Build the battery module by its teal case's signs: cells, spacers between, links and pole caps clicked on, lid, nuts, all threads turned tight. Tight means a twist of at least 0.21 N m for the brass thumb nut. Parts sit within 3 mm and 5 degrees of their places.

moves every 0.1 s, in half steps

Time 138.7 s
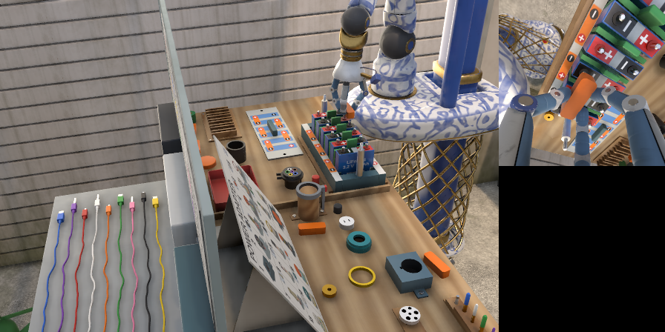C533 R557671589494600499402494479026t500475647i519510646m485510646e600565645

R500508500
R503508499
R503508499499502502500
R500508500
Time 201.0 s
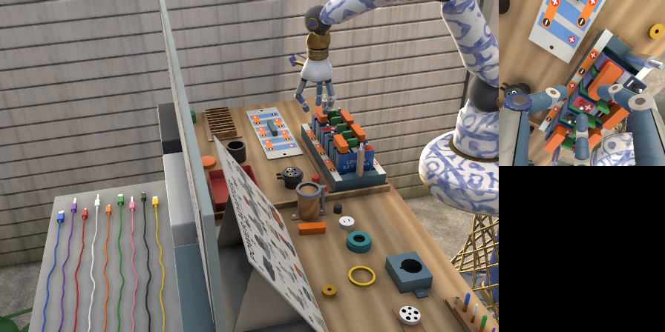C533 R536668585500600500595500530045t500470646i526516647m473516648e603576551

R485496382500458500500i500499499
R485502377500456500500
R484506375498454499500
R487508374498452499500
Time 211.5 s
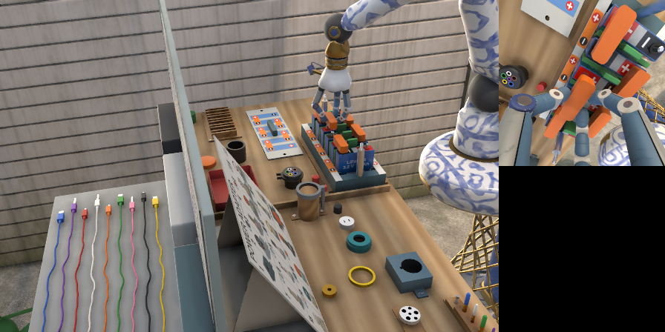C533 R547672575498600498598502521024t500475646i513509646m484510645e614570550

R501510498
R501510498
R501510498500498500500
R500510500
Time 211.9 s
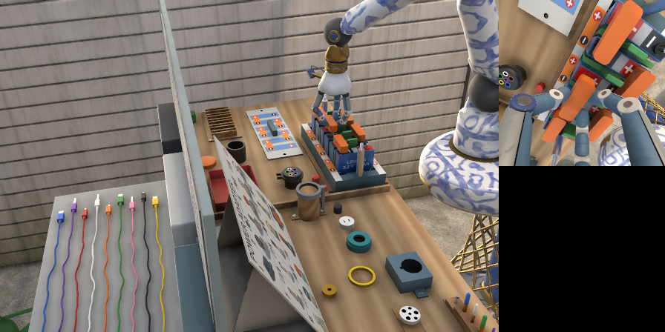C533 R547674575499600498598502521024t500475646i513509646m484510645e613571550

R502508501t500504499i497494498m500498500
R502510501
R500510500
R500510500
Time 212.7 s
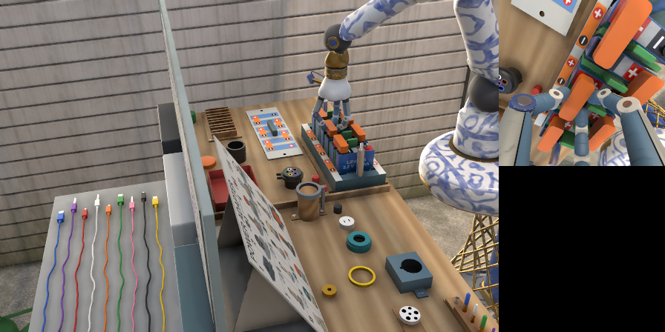C533 R547678575499600498598501521024t500474647i513508646m484509645e611572549

R501502498
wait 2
Rt500502499i499498499m500499500
R500500500t500499500i499500500m499500500
Ri501500500
R500496500t500498500i502501500m498501500
R500482500t500498500i503501500m497501500
R498468499t500497500i503501500m497502500
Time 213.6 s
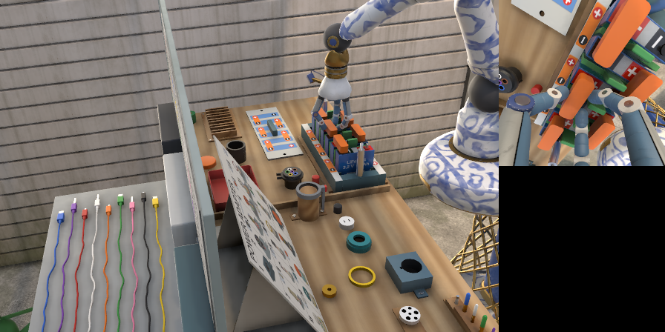C533 R547676575499600499598501521028t500472647i515509646m482510645e612571549

R488472496t500499500
R478484495501500498500t500501500i505503500m497502501
R474496493503500499500t500503500i506503500m497502501
R478504495503500499500i506503500
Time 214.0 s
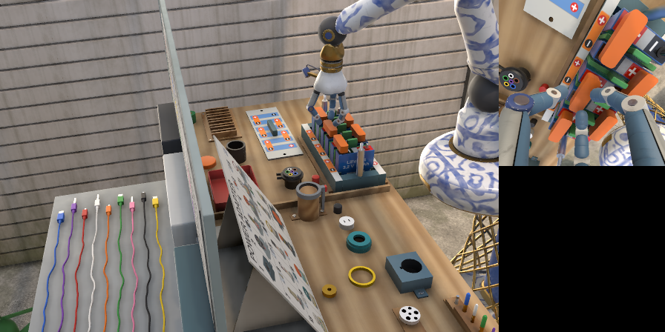C533 R544672574500600499598500521034t500472647i519512646m479512646e611572548

R490512497
R496518500
R500520500m499501500
R500522500
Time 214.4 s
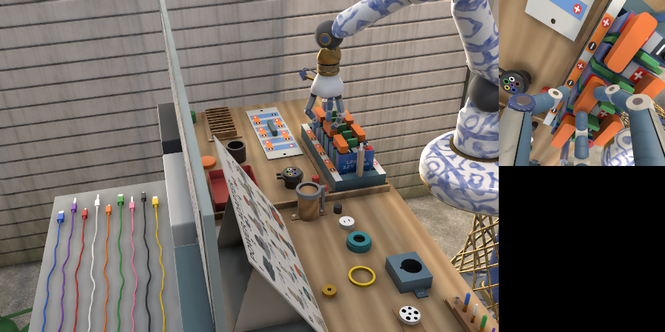C533 R543674574500600500598500521036t500473647i523513646m478512646e608573547

Rm499501501
R498520499
Ri501501502m499502503
hold
R498516499i501501503
R498502499m498503504
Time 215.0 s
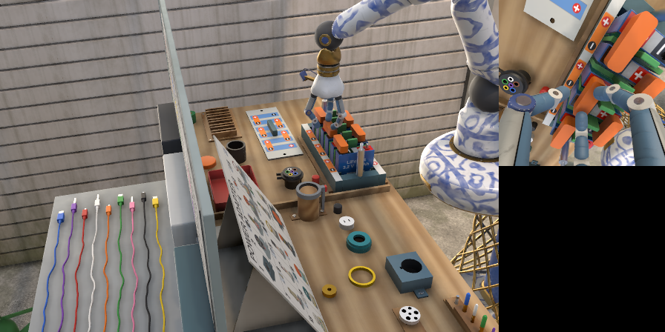C533 R543674574501600500598499521036t500473647i523513645m478512645e608573547

R497484501499498502500t500503500i500501502m499501503
R489468499499492502500t500506500i496498501m503498501
R478460495501480503500i494496499m507496499
R463476490501456503500t500506500i494496499m507496499
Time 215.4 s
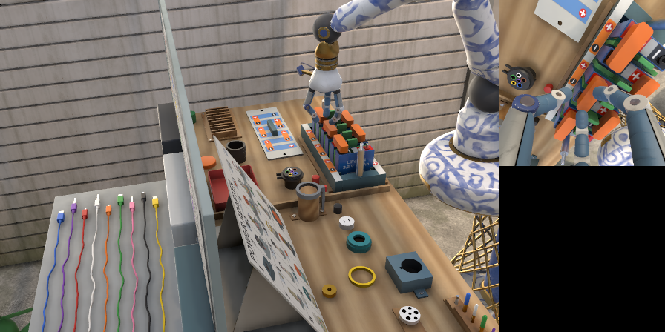C533 R540669573500600500596500528030t500478647i520512647m480512648e609573548

R452494484502434505500t500505500i494496499m506496499
R452510480502420505500t500505500i495497500m505497500
R457518475502414505500t500505500i495497500m505497500
R465526468503412506500t500505500i495498500m505497500
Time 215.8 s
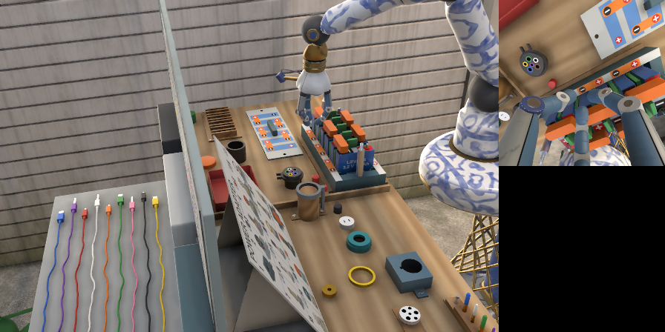C533 R530670569496600500567502574016t500484647i514508647m486508647e604575548

R476532463505412507500t500505500i495497500m505497500
R490534459506412505500t500505500i495497500m505497500
R500532457506414505500t500505500i495497500m505497500
R509532457506412505500t500505500i495497500m506497500
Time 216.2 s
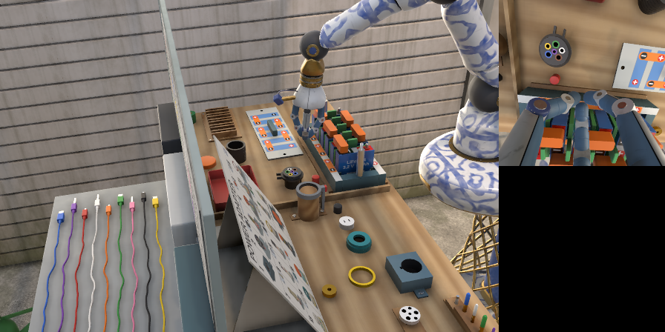C533 R527677561492600501510500599004t500490647i509505647m492505647e602576549

R518532457508412506500t500506499i495497499m505497499
R523532460509416505500t500503499i496498498m504497498
R524532463509422505500t500505498i494496497m507496496
R522532471507440504500
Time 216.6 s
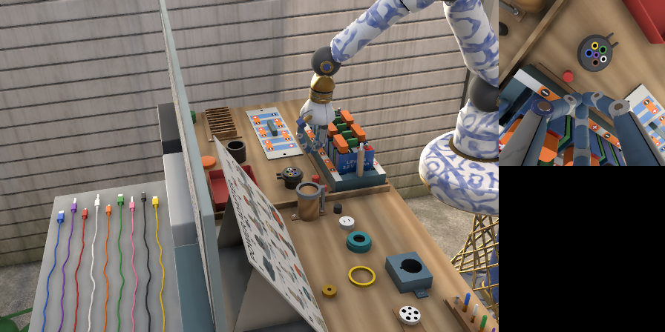C533 R531684552487599501451493587000t500492647i507504647m494504648e605575549

R517530480505460503500i494497497
R510518489502482501500i494497497
R502506496500494500500
hold
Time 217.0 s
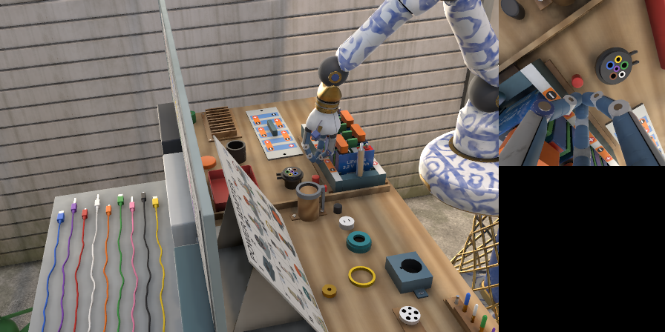C533 R533688550486599501435490576000t500493647i507504647m494504648e605575549

hold
R500504500496496495500
R501510498490490493500
R498514499487486491500
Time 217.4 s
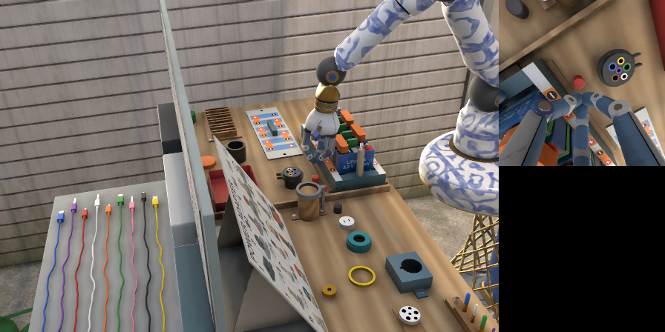C533 R533689549489599497433494574000t500493647i507504647m494504648e603576551

R499514497483482489500
R499516497483482489500
R499516497483482489500
R499516497482482491500
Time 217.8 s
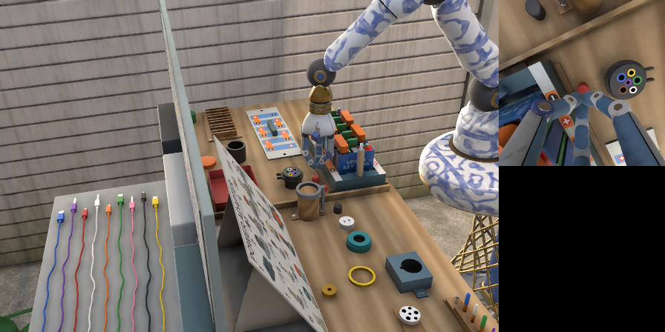C533 R533692548498599485424508564000t500493647i507504647m494504648e597579556

R501514498482484491500
R500514500488488494500
R500514500492492498500
R501516498494496499500
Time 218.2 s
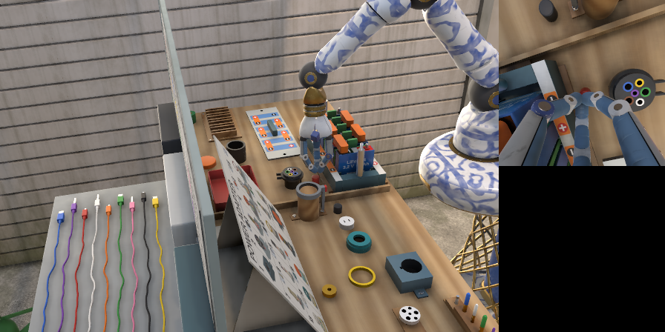C533 R534695548504597476418517555000t500493647i507504647m494504648e593582560

R500518500496498498500
R500520500
R500520500
R502512501
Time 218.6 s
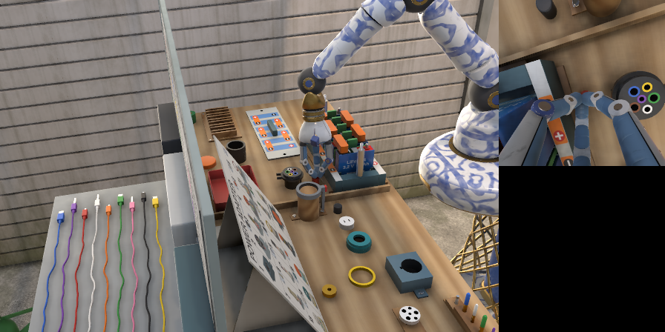C533 R533699548505597474418519554000t500492647i507504647m495503647e590584561

Rt500504497m505498497
Ri494497497
hold
Rt500504498i495497497
hold
R502504501t500503498m504499498
R500502500
R501502498
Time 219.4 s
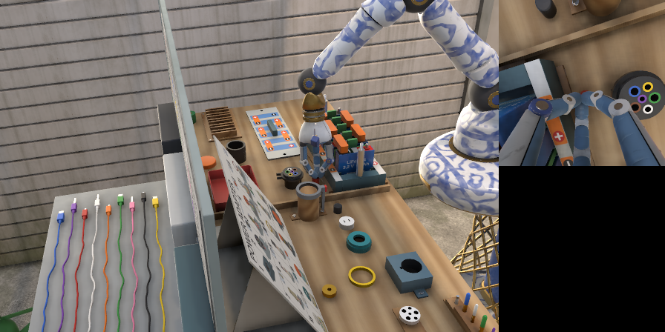C533 R533699548505597474418518554000t500491646i507503647m495503646e590584561

R499502493i495498497
R498504486
R496504478
R495502475i496498497
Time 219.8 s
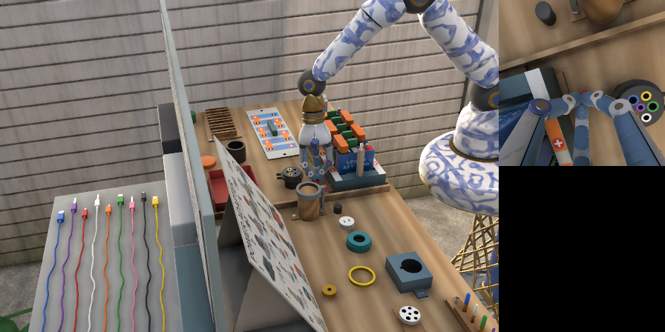C533 R533699545505597474418518554000t500491646i507503647m495503646e590585560

R495502470
R494504468
R493504469
R493502474
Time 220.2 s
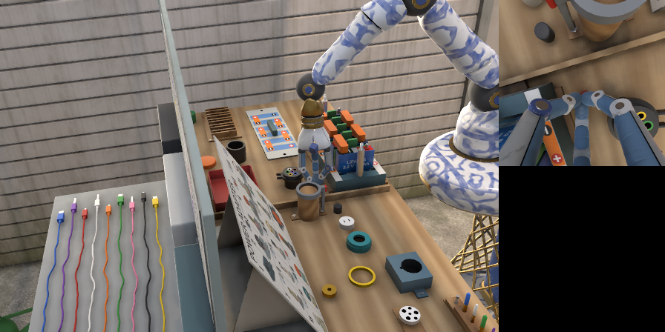C533 R532699539505597475418518554000t500492646i508503646m495503646e589585558

R496502478t500503498
R498504483
R498504490m503499498
hold
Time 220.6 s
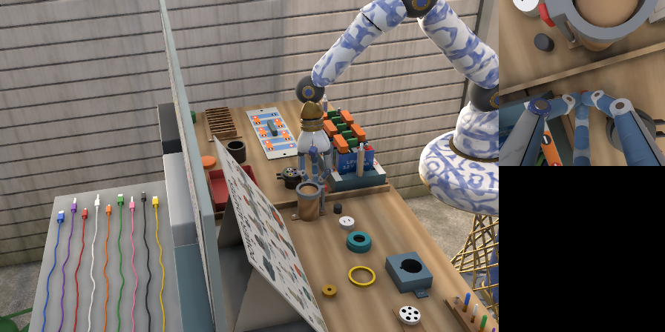C533 R531699536505597475418518554000t500491646i508503646m495503645e589586556

R499502497t500503499m503500499
Ri496498498
R500500500t500502499
R500494500
R500490500
R500484500
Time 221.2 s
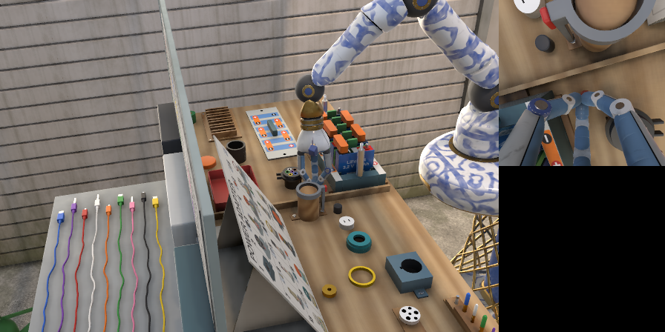C533 R531698536505597474418518554000t500491646i508503646m494504646e589585556

R500482500
R498482499502500501500t500497499i501500499m499502499
R498482499506500501500t500489500i509505500m490507500
R498480499514500503500t500483501i515509501m484511501
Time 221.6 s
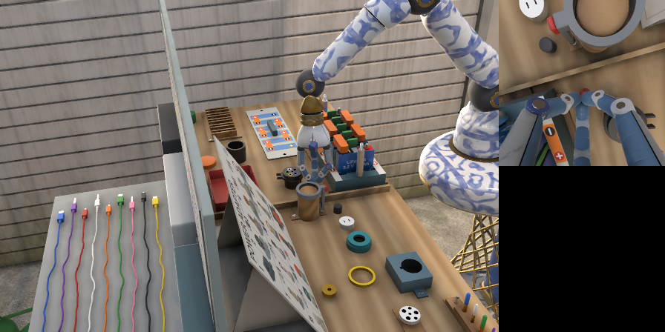C533 R531695536504597476418517555004t500488645i509504646m493505646e591583555

R498480499522500505500m485509501
R497482496527500505500m490505501
R497484496527500505500t500498500i503502500
R498484499521500504500m499500500
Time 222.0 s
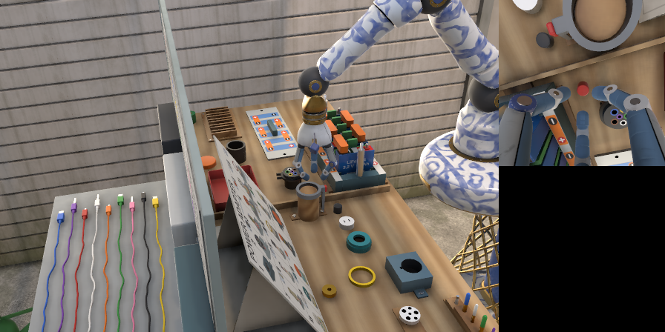C533 R530691536501600493418505557035t500474647i522512647m478514647e595581547

R497484501514500503500t500501500m500499500
R499490502
hold
Rt500501500i499501500m501499500
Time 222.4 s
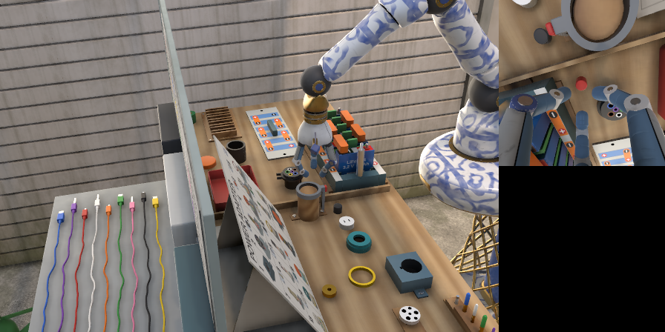C533 R530689536500600500418500557033t500475647i522511647m478513647e596580545

hold
R500502500
R500516500
R502530501
R502536501
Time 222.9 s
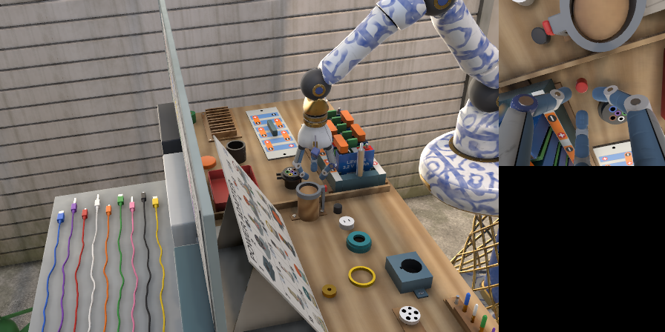C533 R530692536500600500418500557032t500476647i521512647m479512647e595582545

R502536501
R500536500
R500536500t500503500i498498500m503498500
R500534500t500505500i496497500m505497500
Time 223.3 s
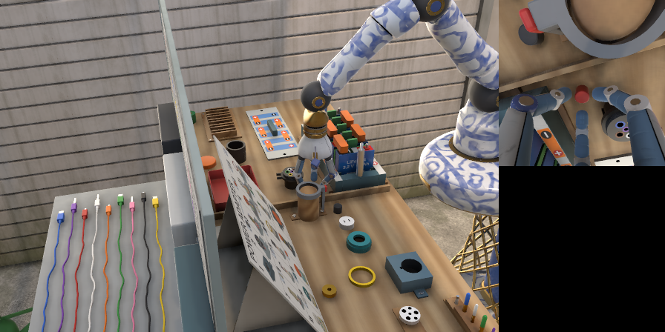C533 R530700536500600500418500557031t500476647i521512647m480512647e591585544

R502528501t500505500i496497500
R502516501t500505500i496498500m505497500
Rt500505500i495498500m505497500
R500500500t500505500i495498500m505497500
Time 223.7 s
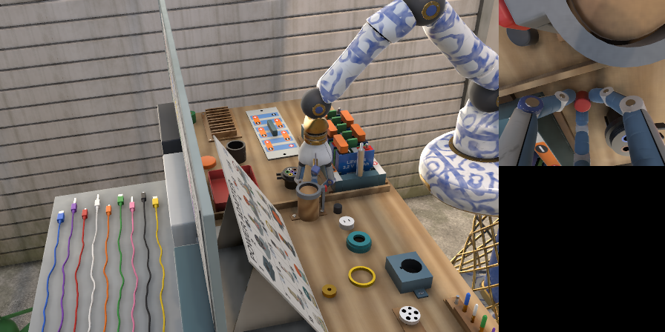C533 R531704536500600500418500557020t500483647i516509647m485509647e590586544

Rt500501499i499499499m502499499
Rt500505497i493496496m508495495
Rt500510494i487492492m514492491
Rt500513494i483490491m517490490
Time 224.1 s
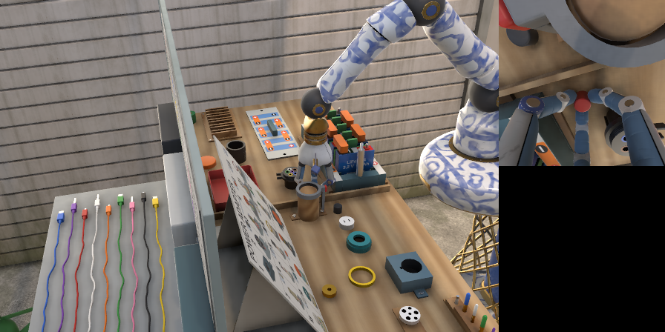C533 R530704536500600500418500557017t500484646i515509646m487508646e590586544

Ri484491491m516491491
R500496500m515491491
R500482500
R501460503
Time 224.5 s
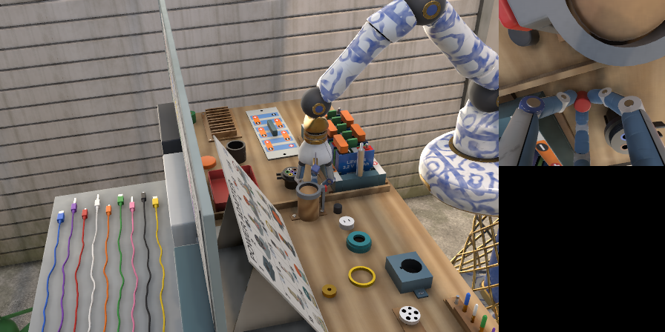C533 R530702536500600500418500557016t500484646i515508646m487508646e590586544

R503430506500504500500
R504404513500510500500
R512390529501516498500
R523390546501518498500
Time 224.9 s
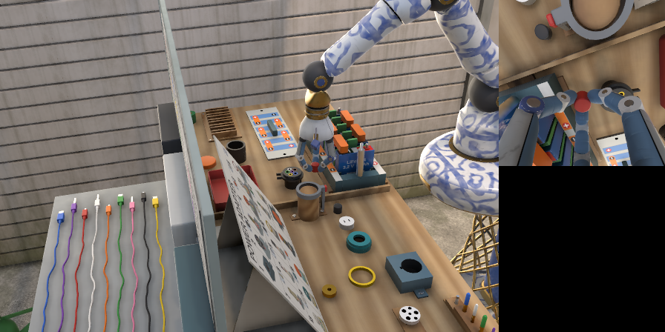C533 R532684540500600500422500562016t500484646i515508646m487508646e600578546

R543406565501520498500
R563428573501522498500
R589456559500522500500
R609480538501520498500
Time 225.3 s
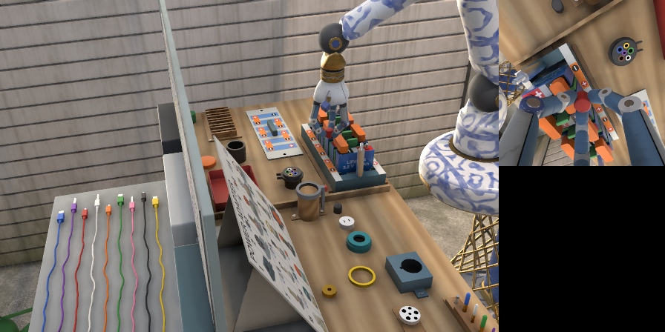C533 R545668553499600499432500573016t500484646i515509646m487508646e617569553

R614500507501520498500
R602512485501518498500
R575520481501514498500
R544522485501510498500
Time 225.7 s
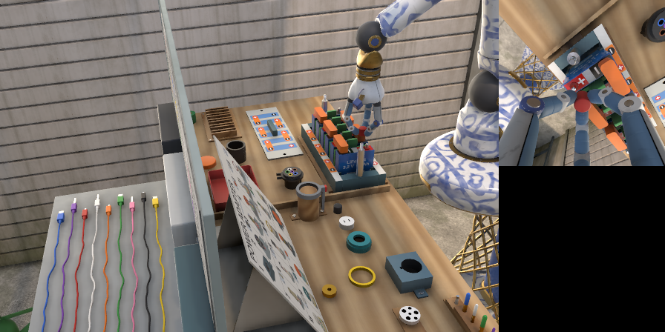C533 R565670552499600500442499581016t500484646i515509646m487508646e634565556

R518516491
R506506497
hold
hold
hold
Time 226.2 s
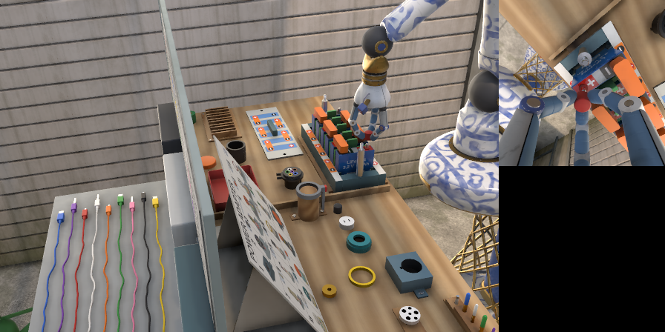C533 R568672551500600500444500583016t500484646i515509646m487508646e635564556

R500504500
R500508500
R500508500
R500508500
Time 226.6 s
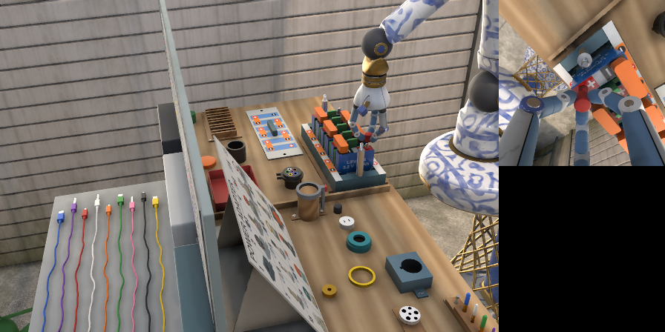C533 R568673551500600500444500583016t500484646i515509646m487508646e634565556

R500510500
R500510500t500512494i485490491m514491492
R500508500
R500508500
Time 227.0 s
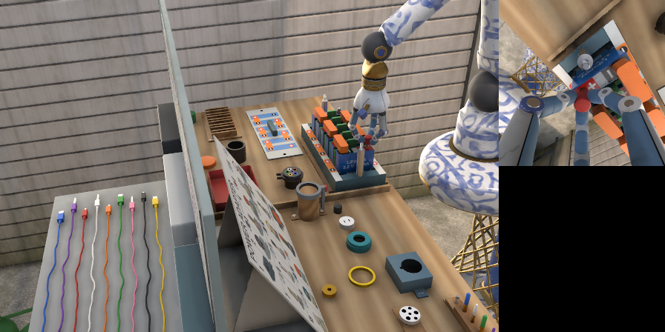C533 R568676551500600500444500583016t500484646i515508646m487508646e633565556

R500510500
R500510500
R499508502
R500510500
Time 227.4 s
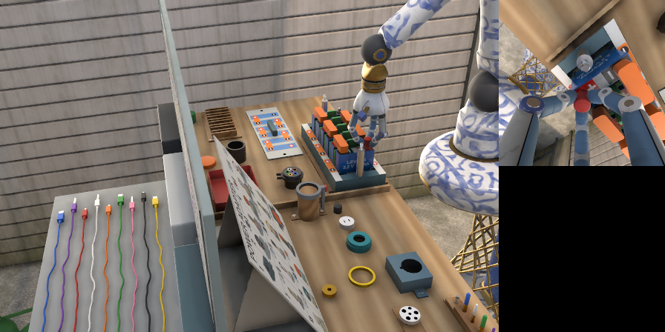C533 R568677551500600500444500583016t500484646i515508646m487508646e632565555

R500512500
R500510500
hold
hold
R503506499
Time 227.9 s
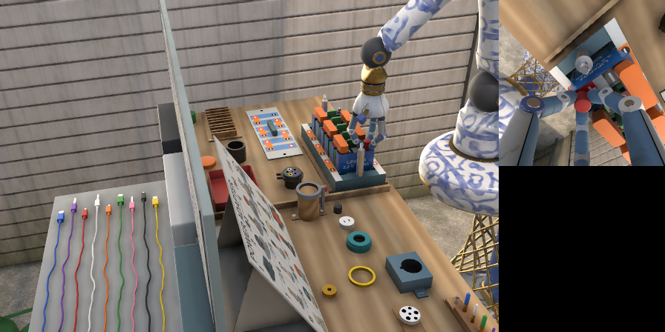C533 R567679551500600500444500583016t500484646i515508646m487508646e630565555

R503510499
R503512499
R501514498
hold
